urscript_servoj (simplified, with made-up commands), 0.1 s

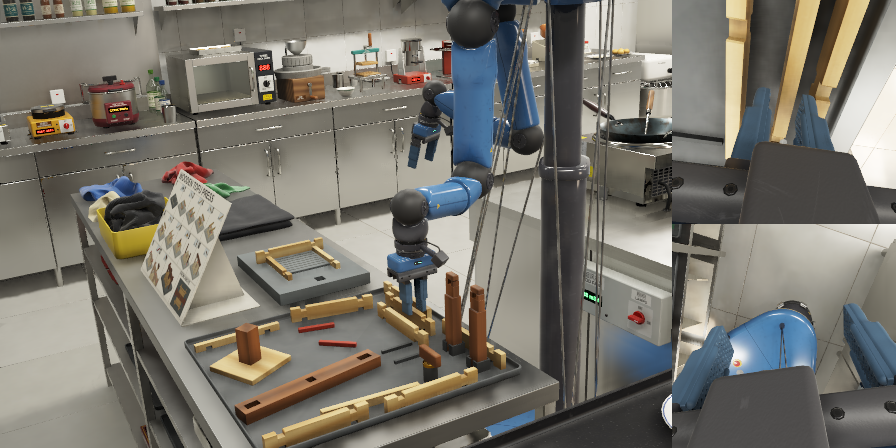R joints 20 -21 140 0 -104 -1, 325 -302 161, 24 -8 -97, -32 -95 0, 94. L joints 75 -3 104 0 -101 -121, 167 539 46, -1 0 -100, -72 -69 0, 24. Torso joints 794. Base. Camera -175 1967 719, 32 -90 -31, -95 -31 -7
right: servoj([0.3433, -0.3633, 2.4355, 0.0055, -1.8132, -0.0145])
right: rq_move(0)
left: servoj([1.3048, -0.0580, 1.8225, -0.0058, -1.7656, -2.1100])
left: rq_move(191)
set_torso([0.794])
set_base([0.000, 0.000, 0.0000])

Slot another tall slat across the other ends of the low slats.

left: servoj([1.3047, -0.0603, 1.7930, -0.0060, -1.7329, -2.1094])
set_base([0.000, 0.000, -0.0003])
